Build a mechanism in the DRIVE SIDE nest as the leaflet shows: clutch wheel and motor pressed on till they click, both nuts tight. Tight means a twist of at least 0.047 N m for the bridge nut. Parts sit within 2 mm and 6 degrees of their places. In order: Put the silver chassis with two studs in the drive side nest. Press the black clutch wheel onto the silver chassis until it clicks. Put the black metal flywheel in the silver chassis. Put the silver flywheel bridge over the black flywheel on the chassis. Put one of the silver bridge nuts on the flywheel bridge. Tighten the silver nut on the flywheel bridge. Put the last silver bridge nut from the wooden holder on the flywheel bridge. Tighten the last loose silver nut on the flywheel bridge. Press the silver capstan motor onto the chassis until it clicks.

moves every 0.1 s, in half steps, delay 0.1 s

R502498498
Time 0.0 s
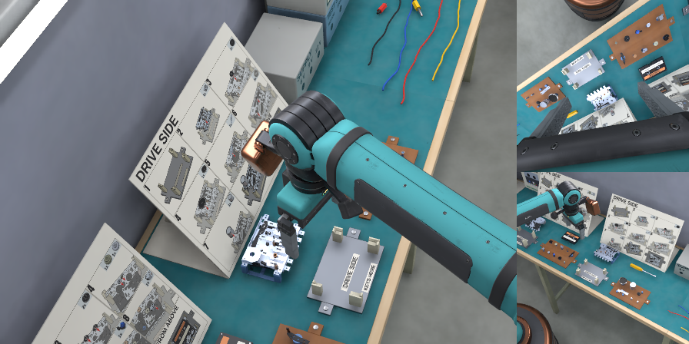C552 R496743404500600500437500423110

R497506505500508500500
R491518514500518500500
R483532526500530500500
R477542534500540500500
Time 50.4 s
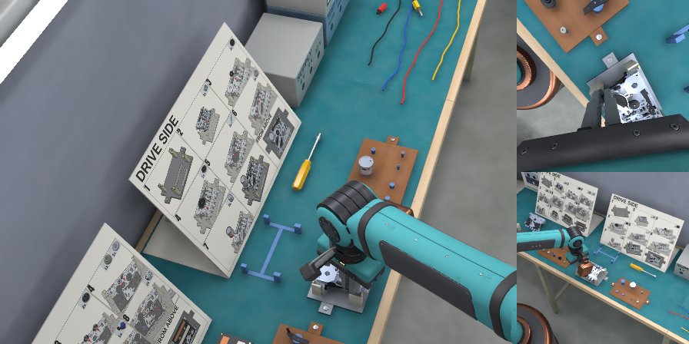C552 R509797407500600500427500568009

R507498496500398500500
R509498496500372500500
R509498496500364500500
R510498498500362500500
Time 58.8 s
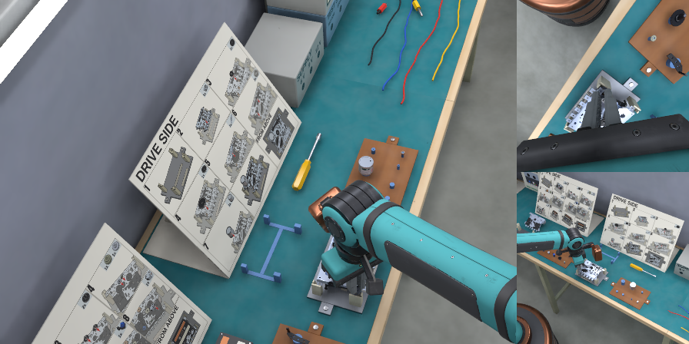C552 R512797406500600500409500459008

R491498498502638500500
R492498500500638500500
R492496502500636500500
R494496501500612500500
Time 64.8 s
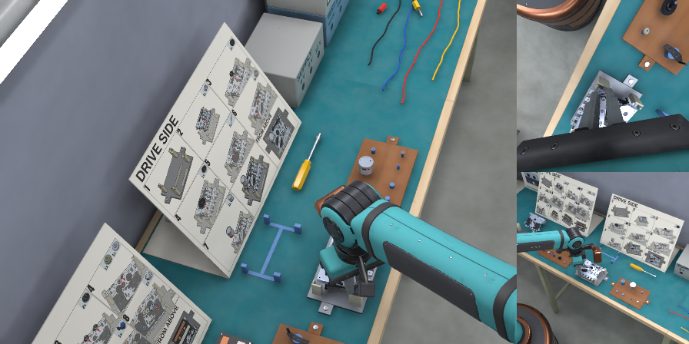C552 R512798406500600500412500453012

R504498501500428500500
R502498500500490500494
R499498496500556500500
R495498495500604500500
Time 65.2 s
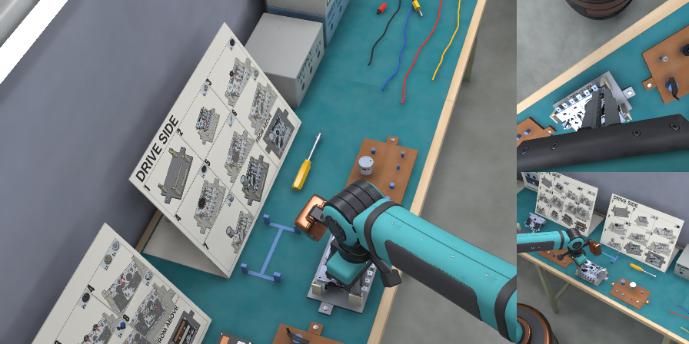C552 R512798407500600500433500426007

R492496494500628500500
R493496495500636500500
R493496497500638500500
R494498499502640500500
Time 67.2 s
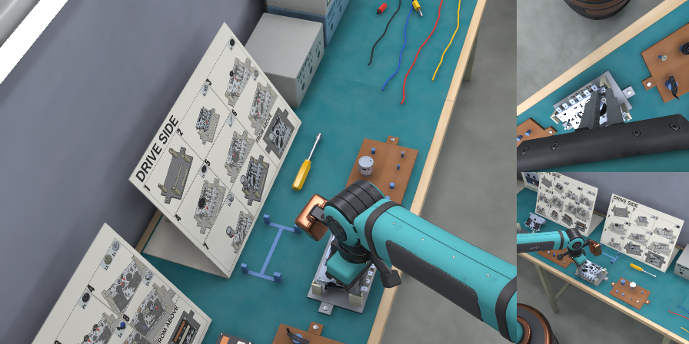C552 R512797407500600500435500424012

R495498495500602500500
R493498495500628500500
R493498495500636500497
R491498498500638500500
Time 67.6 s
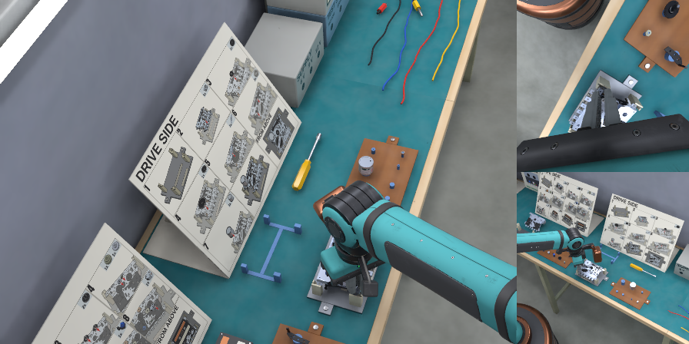C552 R511798406500600500405500468007

R491498498500640500500
R492498500500638498500
R494498501500628498500
R496498501500592498500
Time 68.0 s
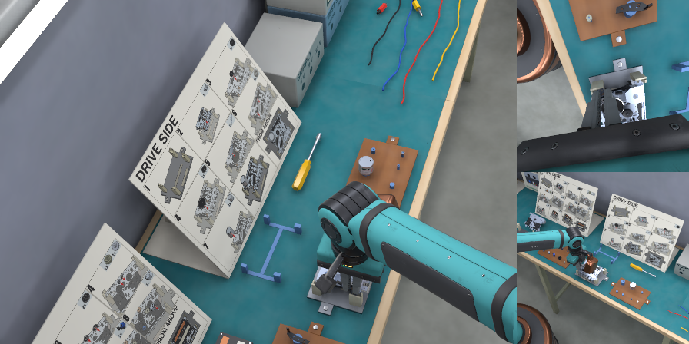C552 R510798406500600500415500553007

R498498500500544500505
R502498498500476500500
R505498497500418500500
R509498496500380500500
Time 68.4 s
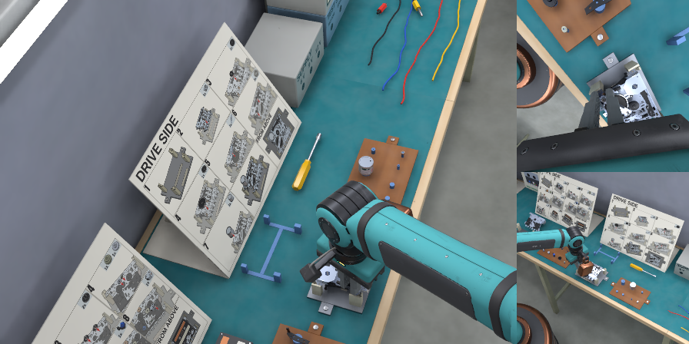C552 R509798406500600500421500561012

R511498495500366500500
R510498498500362500500
R510496500500360500500
R509496502500360502500
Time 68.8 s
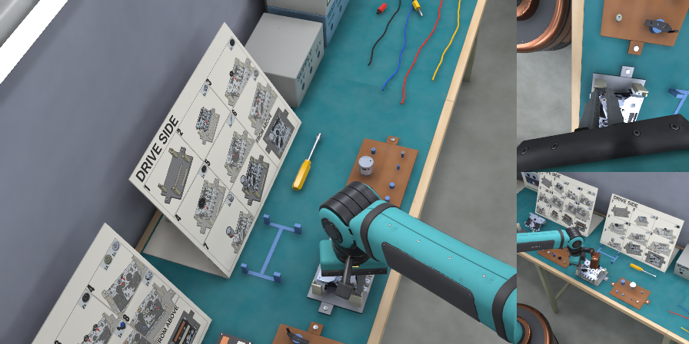C552 R511798406500600500400500491012

R509498502500360502500
R507498503500388502500
R504498501500432500500
R502498500500470500500
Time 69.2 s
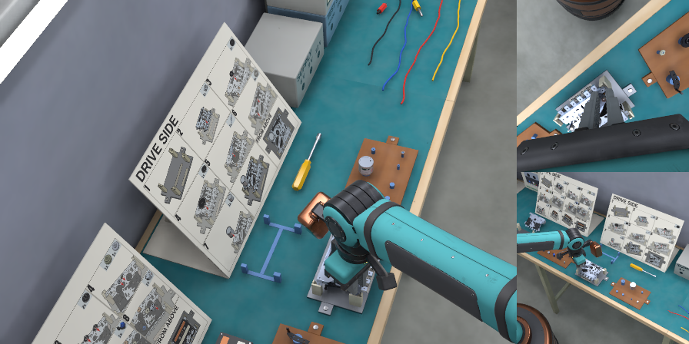C552 R512798407500600500432500427012

hold
R502498498
hold
R502498498500510500494
R499498496500548500500
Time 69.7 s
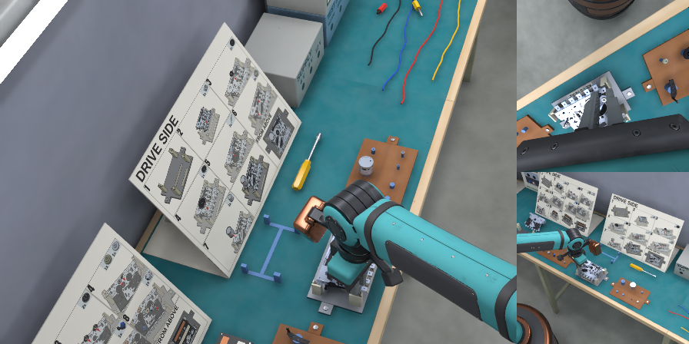C552 R512798407500600500438500422012

R495498495500592500500
R492498494500622500500
R493498495500634500500
R493498495500638500500
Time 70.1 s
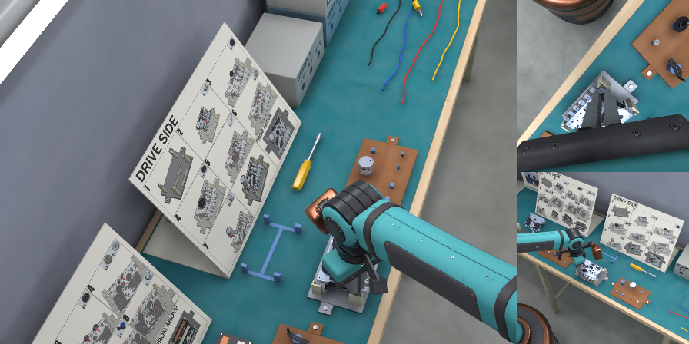C552 R511798406500600500412500452007

R491498498500638500500
R492498500500638500500
R492498502500634500500
R494498501500608498500
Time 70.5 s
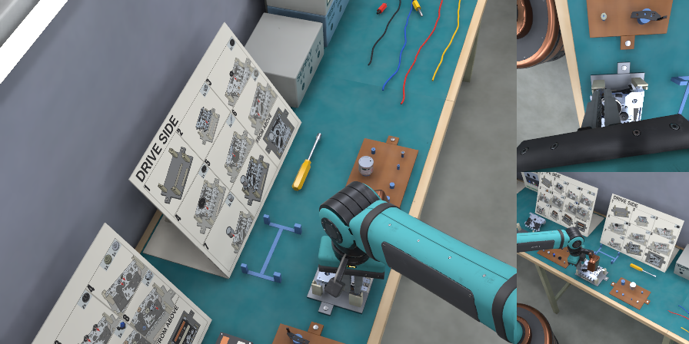C552 R510798406500600500404500528007

R498498500500566498505
R502498498500504500500
R503498497500440500500
R507496496500394500500
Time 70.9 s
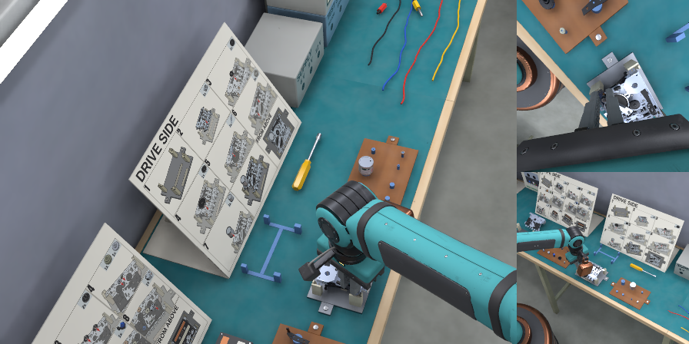C552 R509798406500600500426500567012

R509498496500370500500
R509498496500362500500
R510498498500360502500
R510498500500362502500
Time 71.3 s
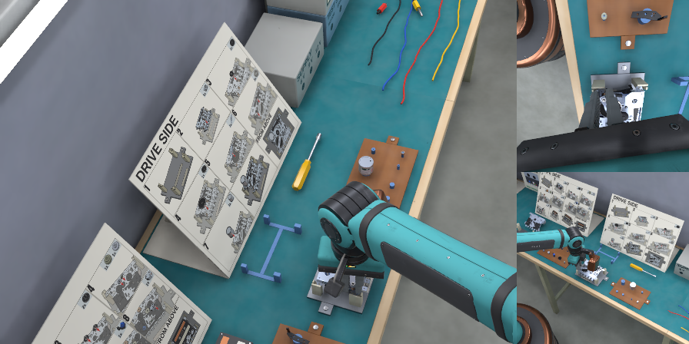C552 R511798406500600500400500499012

R509498502500364502500
R509498502500376500500
R505496503500412500500
R502496500500462500495
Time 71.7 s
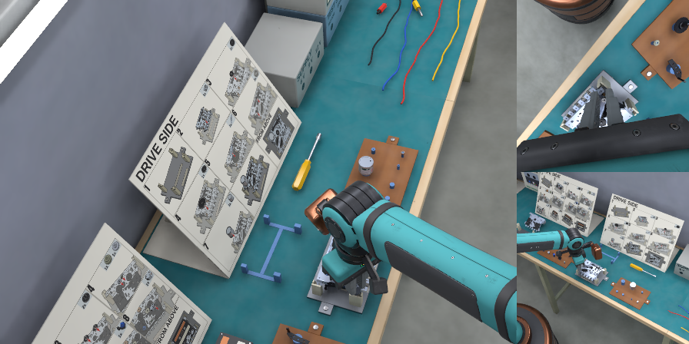C552 R512798406500600500423500437012

R500498498500530500500
R497498495500586500500
R495498495500622500500
R493498495500634500497
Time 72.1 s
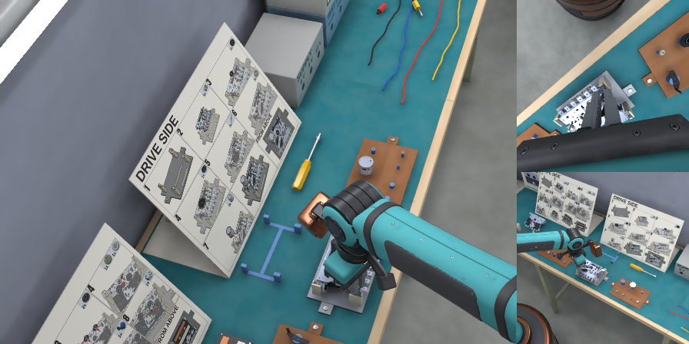C552 R512797406500600500422500437008

R493498495500638500500
R491498498500638500500
R492498500500638500500
R492498502500636500500
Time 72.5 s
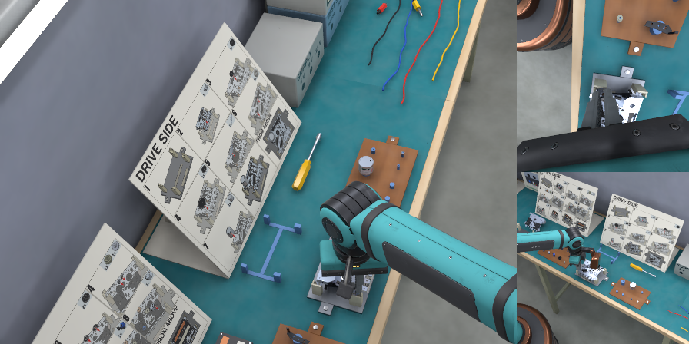C552 R510798406500600500400500509007

R494498501500608500500
R498498500500566500505
R502498498500502500500
R503498497500440500500
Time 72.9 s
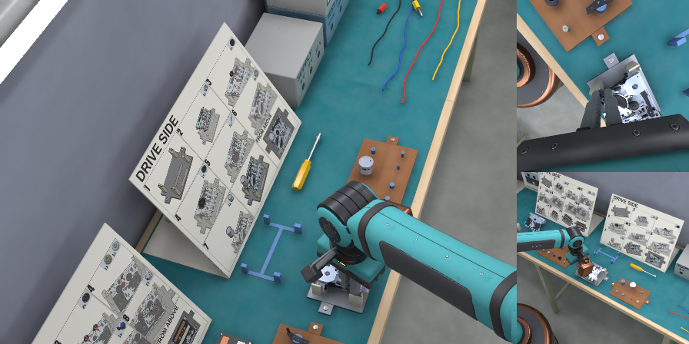C552 R509798406500600500427500568012

R507498496500394500500
R509498496500370500500
R509498496500362500500
R510498498502362500500
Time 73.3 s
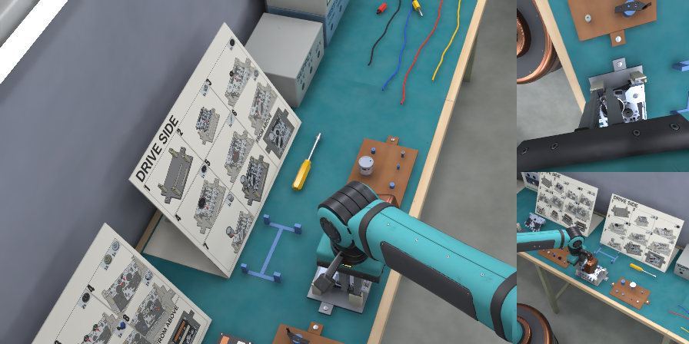C552 R510798406500600500404500528012

R510498500500362502500
R509496502500364502500
R509496502500374502500
R505498503500412500500
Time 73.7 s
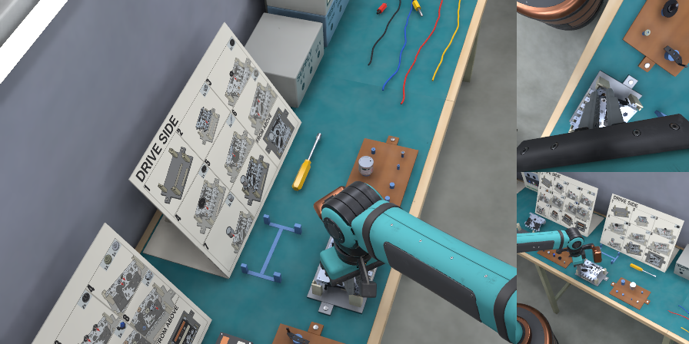C552 R512798406500600500412500452012

R502498500500462500494
R500498498500530500500
R497498495500586500500
R494498493500622500500
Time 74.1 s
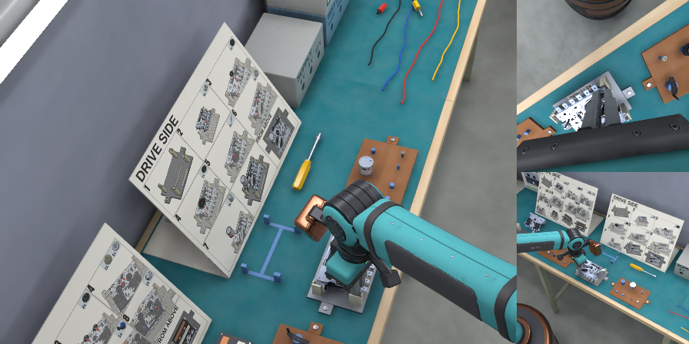C552 R512798407500600500432500427007

R493498495500636500500
R493498495500640500500
R491498498500640500500
R492498500500640500500
